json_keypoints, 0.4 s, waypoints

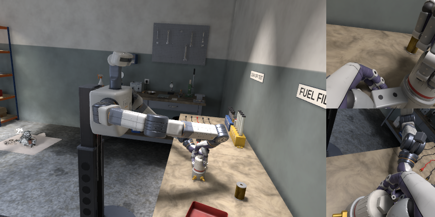R 597 -160 983, 0 -2 -100, -52 85 -1, 62, tips 15 8 124, 24 85 125, 6 86 125, -10 40 66, -22 39 59. L 596 -81 901, 0 -76 -64, -100 0 0, 28, tips 16 -25 124, 25 -68 125, 7 -68 125, -10 -43 56, -22 -42 51. Base. Camera 515 -1205 1531, -13 96 -26, 99 15 7
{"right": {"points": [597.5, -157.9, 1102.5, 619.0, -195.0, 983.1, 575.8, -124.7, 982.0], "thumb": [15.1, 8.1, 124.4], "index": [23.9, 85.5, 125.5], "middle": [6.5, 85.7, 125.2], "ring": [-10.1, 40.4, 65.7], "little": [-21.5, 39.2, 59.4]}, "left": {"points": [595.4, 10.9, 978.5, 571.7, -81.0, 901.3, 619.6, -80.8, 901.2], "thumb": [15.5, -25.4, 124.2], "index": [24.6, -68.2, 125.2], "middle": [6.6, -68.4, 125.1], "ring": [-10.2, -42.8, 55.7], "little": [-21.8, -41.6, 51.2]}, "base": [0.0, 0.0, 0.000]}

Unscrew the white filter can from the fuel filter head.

{"right": {"points": [597.1, -158.9, 1103.2, 582.5, -198.3, 983.6, 610.3, -121.3, 982.9], "thumb": [15.4, 7.8, 124.4], "index": [23.9, 85.3, 125.5], "middle": [6.5, 85.5, 125.2], "ring": [-10.2, 40.0, 66.1], "little": [-20.9, 38.6, 59.5]}, "left": {"points": [595.4, 11.2, 977.7, 579.2, -80.6, 900.3, 612.2, -80.4, 900.2], "thumb": [15.6, -58.4, 111.2], "index": [21.5, -52.7, 120.9], "middle": [6.0, -55.0, 120.1], "ring": [-10.6, -42.3, 55.8], "little": [-21.2, -40.7, 52.0]}}
